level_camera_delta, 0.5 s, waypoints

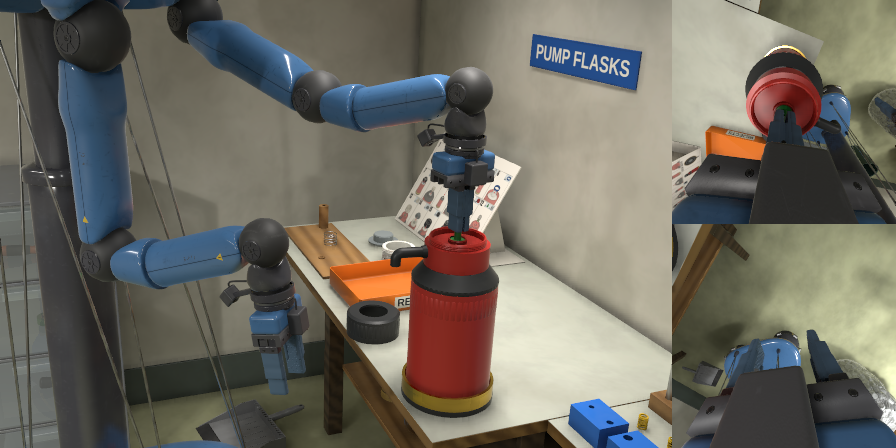R -67 621 1048, 16 99 -6, -34 0 -94, 60. L 214 413 1201, 0 100 1, -89 0 -45, 3. Base. Camera 735, 1 33 94, 100 -2 0

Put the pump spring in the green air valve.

R500499500500500500500 L511474548480491487503 B500500500
